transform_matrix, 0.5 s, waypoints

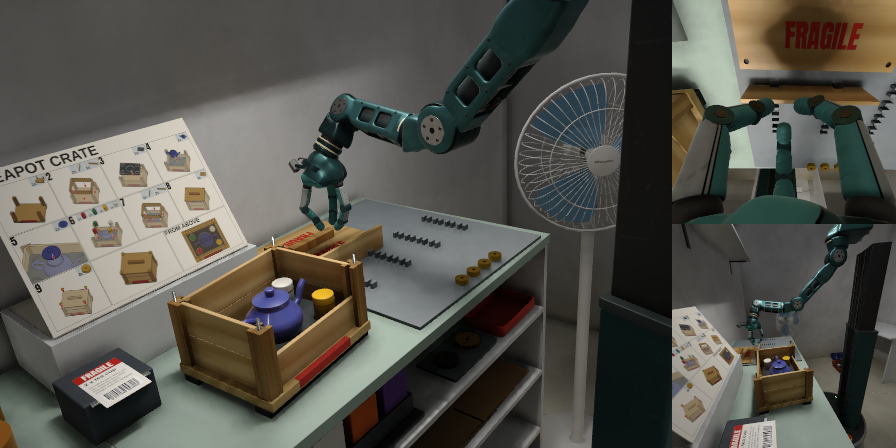R 582 147 126, -1 0 -100, -24 -97 0, 26, tips 0 -21 153, 19 11 153, -19 11 152. Base. Camera -505 752 619, 81 -46 -37, -53 -84 -11
matrix: 0.970 -0.244 -0.013 0.582 -0.244 -0.970 0.001 0.147 -0.013 0.003 -1.000 0.126; gripper: 0.026; thumb: 0.000 -0.021 0.153; index: 0.019 0.011 0.153; middle: -0.019 0.011 0.152
base: 0.000 0.000 0.000

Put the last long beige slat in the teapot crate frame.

matrix: 0.967 -0.257 -0.001 0.586 -0.257 -0.967 -0.002 0.105 -0.001 0.003 -1.000 0.093; thumb: 0.000 -0.022 0.153; index: 0.019 0.010 0.152
